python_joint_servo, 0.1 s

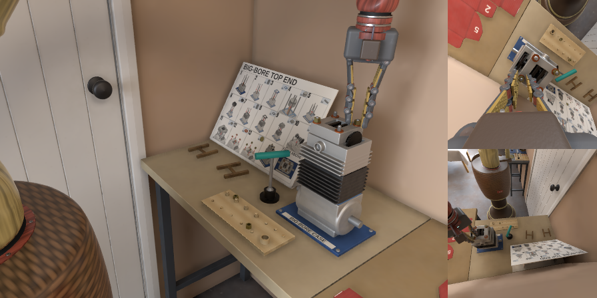R joints 23 36 18 63 0 63 138, 704 -285 282, 0 0 -100, -33 95 0, 19. Torso joints 265. Base. Camera -58 -507 562, 71 54 -44, 61 -79 0
arm.servo_j([0.402, 0.636, 0.308, 1.097, 0.003, 1.100, 2.405])
arm.gripper.move(0.019)
torso.move(0.265)
base.move(0.000, 0.000, 0.000)

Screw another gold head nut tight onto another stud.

arm.servo_j([0.400, 0.623, 0.304, 1.102, 0.003, 1.112, 2.406])
